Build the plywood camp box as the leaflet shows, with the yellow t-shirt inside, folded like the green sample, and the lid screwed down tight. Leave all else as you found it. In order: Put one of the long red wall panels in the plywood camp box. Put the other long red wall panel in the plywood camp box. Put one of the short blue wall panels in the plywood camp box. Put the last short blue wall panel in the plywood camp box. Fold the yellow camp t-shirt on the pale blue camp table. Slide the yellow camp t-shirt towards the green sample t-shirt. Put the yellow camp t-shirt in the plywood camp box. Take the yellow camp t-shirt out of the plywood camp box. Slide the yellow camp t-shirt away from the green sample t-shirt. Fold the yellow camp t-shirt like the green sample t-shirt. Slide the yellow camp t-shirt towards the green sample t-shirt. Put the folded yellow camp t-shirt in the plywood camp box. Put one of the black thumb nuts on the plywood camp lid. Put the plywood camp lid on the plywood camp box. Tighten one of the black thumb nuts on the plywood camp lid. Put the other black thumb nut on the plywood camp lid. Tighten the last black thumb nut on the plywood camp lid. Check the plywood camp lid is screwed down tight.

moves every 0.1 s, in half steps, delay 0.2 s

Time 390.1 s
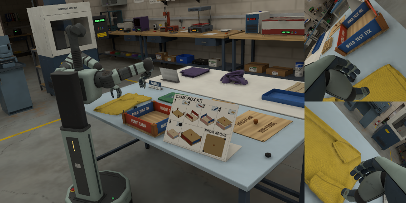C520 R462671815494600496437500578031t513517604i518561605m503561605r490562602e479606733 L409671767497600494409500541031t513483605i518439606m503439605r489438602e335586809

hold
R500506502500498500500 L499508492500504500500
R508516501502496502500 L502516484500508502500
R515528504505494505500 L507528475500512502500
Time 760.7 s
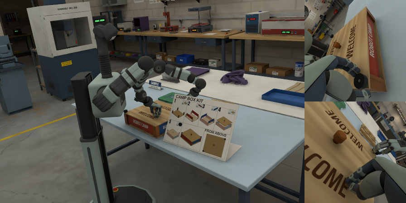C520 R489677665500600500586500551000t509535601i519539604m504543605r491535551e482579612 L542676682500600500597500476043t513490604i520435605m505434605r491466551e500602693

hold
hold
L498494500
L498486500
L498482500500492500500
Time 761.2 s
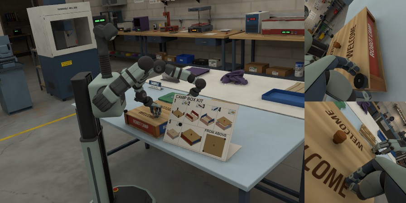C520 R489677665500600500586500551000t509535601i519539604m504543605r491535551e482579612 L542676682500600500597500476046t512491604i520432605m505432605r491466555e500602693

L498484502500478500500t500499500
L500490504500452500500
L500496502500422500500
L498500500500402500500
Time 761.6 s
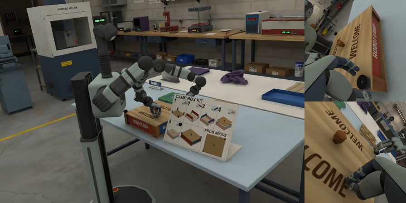C520 R489677665500600500586500551000t509535601i519539604m504543605r491535551e482579612 L542673683500600500599500487046t512490604i520432605m505432605r491466555e500601695

L496498500500396500500
L496498500500398500500
L498498498500398500500
L498498498500398500500
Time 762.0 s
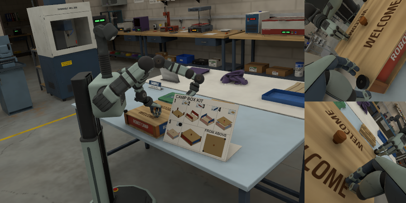C520 R489677665500600500586500551000t509535601i519539604m504542604r491535551e482579612 L542673683500600500583500556046t512490604i520431605m505432605r491466555e500597709

L498498498500396500500
L498498498500398498500
L498498498500396498500e457488576
L498498498500396500500
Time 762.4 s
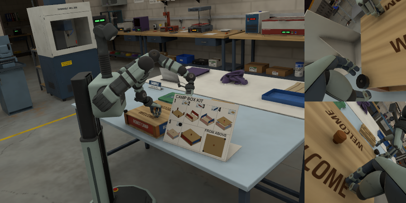C520 R489677665500600500586500551000t509535601i519539604m504542604r491535551e482579612 L542673683500600500520500598046t512490604i520431605m505432605r491466555e493591729

L500500498500398500500
L500500498502398500500
L500500498502396500500e494484499
L500498498500398498500
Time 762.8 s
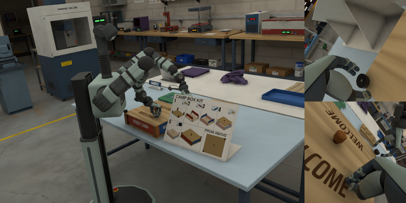C520 R489677665500600500586500551000t509535601i519539604m504542605r491535551e482579612 L542673683500600500446500584046t512490604i520431605m505432605r491466555e484587742

L500498498500398498500
L500498498502400500500
L500496496502402500500
L500498498500410498500
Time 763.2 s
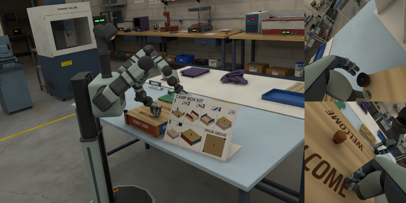C520 R489677665500600500586500551000t509535601i519539604m504542605r491535551e482579612 L542673683500600500403500524046t512490604i520431605m505432605r491466555e485583737

L500502498500434498500
L500510500500456498500
L500514500500470500500
L498516498500480500500
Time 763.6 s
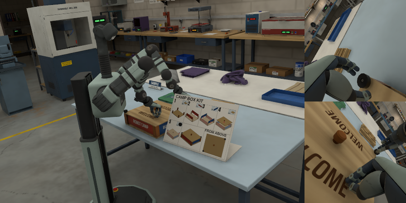C520 R489677665500600500586500551000t509535601i519539604m504543605r491535551e482579612 L542673683500600500405500468046t512490604i520431605m505432605r491466555e490579716

hold
hold
hold
L500500498t500497500i500503500m500503500
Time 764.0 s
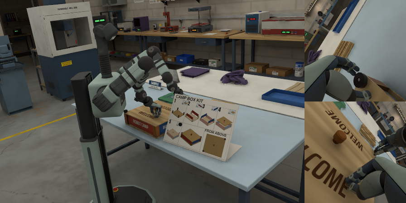C520 R489677665500600500586500551000t509535601i519539604m504543605r491535551e482579612 L542676683501600500410501457046t512490604i520431605m505432605r491466555e493581710

Lt500494500i500505500m500505500
Li500505500m500505500
Lt500496500i500505500m500505500
Lt500497500i500505500m500505500
Lt500497500i500505500m500505500
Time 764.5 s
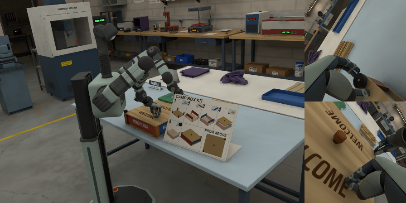C520 R489677665500600500586500551000t509535601i519539604m504543605r491535551e482579612 L542676683501600500410500457036t512485604i520436605m505436605r491466555e493582710

Lt500497500i500505500m500505500
Lt500497500i500505500m500505500
Lt500496500i500505500m500505500
Li500506500m500505500
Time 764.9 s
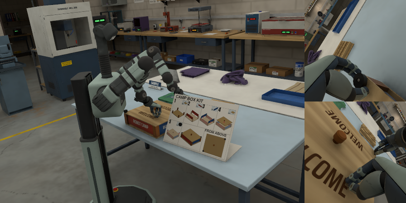C520 R489677665500600500586500551000t509535601i519539604m504543605r491535551e482579612 L542676683501600500410500457027t513482604i520442605m505443605r491466555e493582710

Lt500496499i500503499m500502499
Lt501486497i499507498m500506497r500500498
Lt502477493i498511496m499510495
Lt503476492i498512496m499511495r500500498
Lt503475491i498514495m499512495r500500498
Lr500500498
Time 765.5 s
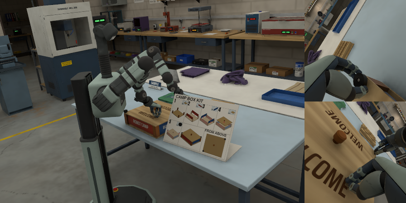C520 R489677665500600500586500551000t509535601i519539604m504543605r491535551e482579612 L542676683501600500410500457021t512479604i520445605m505446605r491466553e493582710

L500498498500520500500r500500498e499504524
L500498498500556500500r500500498
L500500498500582500500
L498500498500588500500r500499498
L498498498500590500500
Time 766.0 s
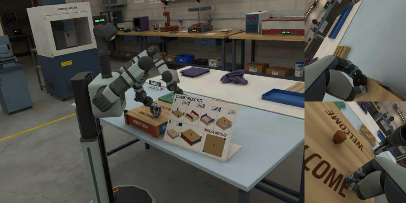C520 R489677665500600500586500551000t509535601i519539604m504543605r491535551e482579612 L542676683500600500403500475020t512479604i520445605m504447605r491466551e492581717

L498498498500590500500e474530586
L500500496500592500500i498515495r500499498
L498498496500592500500
L498498496500590498500
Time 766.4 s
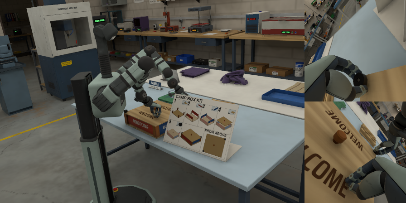C520 R489677665500600500586500551000t509535601i519539604m504542604r491535551e482579612 L543676683500600500408500539020t513478604i520445605m504447605r491465549e486585737

L498500496500590498500
L498498496500590500500
L498498496502592500500
L498498498500590500500
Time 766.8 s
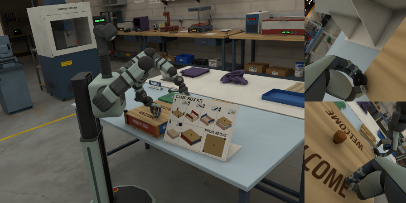C520 R489677665500600500586500551000t509535601i519539604m504542604r491535551e482579612 L543676683501600500452501588020t513479604i520445605m504447605r491464547e485589741

L498498498500590500500
L496498498500570500500
L496498498500534500500
hold
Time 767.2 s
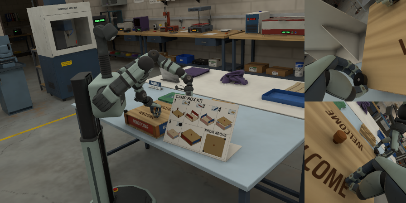C520 R489677665500600500586500551000t509535601i519539604m504542605r491535551e482579612 L543676682501600500519500598020t513478604i520445605m504447605r491464547e493592730

Lt501476492m501510496
hold
L498498498502518500500
L498498498502550500500
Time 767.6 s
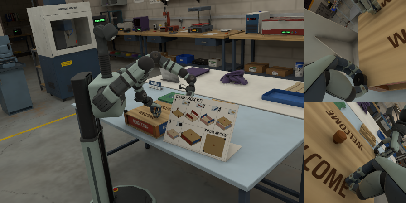C520 R489677665500600500586500551000t509535601i519539604m504542605r491535551e482579612 L543676682501600499533500594020t513479604i520445605m505447605r491464547e494593727

L496498498500570500500
L496498498500576500500
L496498498502578500500
L496498498502580500500
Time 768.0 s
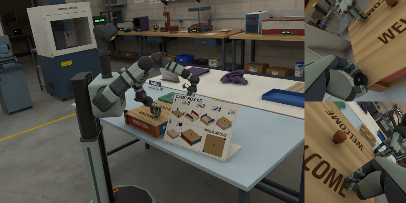C520 R489677665500600500586500551000t509535601i519539604m504543605r491535551e482579612 L542676682501600500561500579020t513479604i521445605m506446605r491464547e498595719

L496498498500578500500
L496498498500580500500
L496498500500578500500e503518437
L496498500502578500500
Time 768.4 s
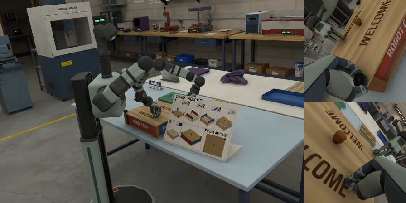C520 R489677665500600500586500551000t509535601i519539604m504542605r491535551e482579612 L542676682501600500595500532020t513479604i521445605m506447605r491464547e501602705

L496496498502560500500
L498496498500528500500
L498498500500508500500
hold
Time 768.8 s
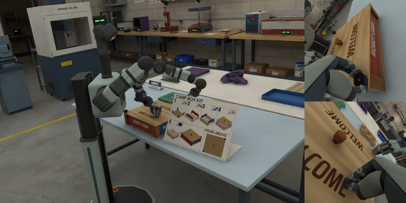C520 R489677665500600500586500551000t509535601i519539604m504543605r491535551e482579612 L542676682500600500598500479020t513479604i521445605m506447605r491464547e500603693

hold
Lt501487497i498508498m499505498
Lt500501500i500501500m500501500
Li500499500m500499500
hold
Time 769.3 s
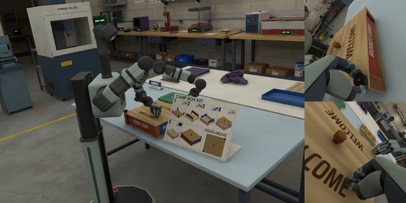C520 R489677665500600500586500551000t509535601i519539604m504543605r491535551e482579612 L542676682500600500597500475023t513480604i521444606m506445605r491464547e500603692

Lt500500499i500499500m500499500
Lt500501500
Lt500505500i500495500m500495500
Lt500507500i499491499m500490499r500501504
Lt500509500i499490499m500487499r500502505
Lt500506500m500491500r500502506
L496498498m500496500r500501505
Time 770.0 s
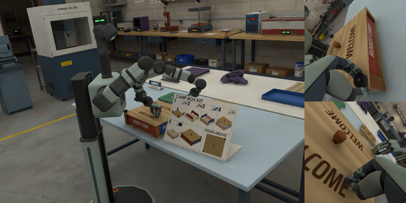C520 R489677665500600500586500551000t509535601i519539604m504543605r491535551e482579612 L542676682500600500597500475033t513484604i521438606m506440605r491465548e500603692

hold
hold
L498498500
L498492500
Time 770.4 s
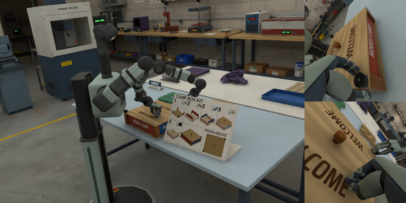C520 R489677665500600500586500551000t509535601i519539604m504543605r491535551e482579612 L542676682500600500597500475046t513490604i520432605m506431605r491467555e500603692

L496486498
L498484500500492500500
L500486504500476500500
L501490506500452498500
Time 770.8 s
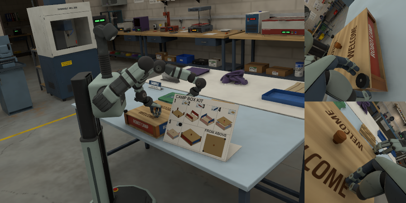C520 R489677665500600500586500551000t509535601i519539604m504543605r491535551e482579612 L542674682500600500597500476046t513490604i520432605m506431605r491466555e500602693

L498496502500422498500
L496498500500404500500
L496498500498396500500
L498498500498396500500
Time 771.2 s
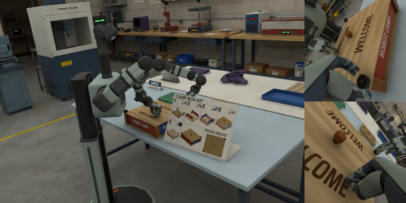C520 R489677665500600500586500551000t509535601i519539604m504542605r491535551e482579612 L542673683501600500598499520046t513490604i520432605m506431605r491466555e501600700

L498498498500398500500
L498498498500396500500
L498498498500398500500
L498500498500398500500
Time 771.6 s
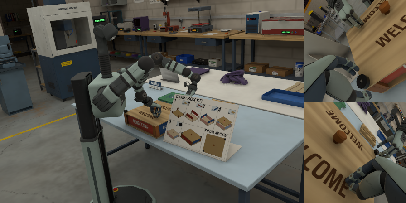C520 R489677665500600500586500551000t509535601i519539604m504542604r491535551e482579612 L542673683500600500556500583046t513490604i520432605m506431605r491466555e497594719

L498500498500398498500e459488575
L498498498500396498500
L498498498502396500500
L500498496502396500500
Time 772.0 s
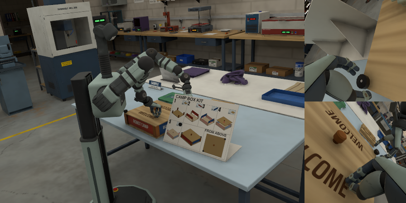C520 R489677665500600500586500551000t509535601i519539604m504542605r491535551e482579612 L542673683500600500482500598046t513490604i520432605m506431605r491466555e488589737

L500498498500396498500e494486497
L500498498500398498500
L500500498500398500500
L502498498500402500500
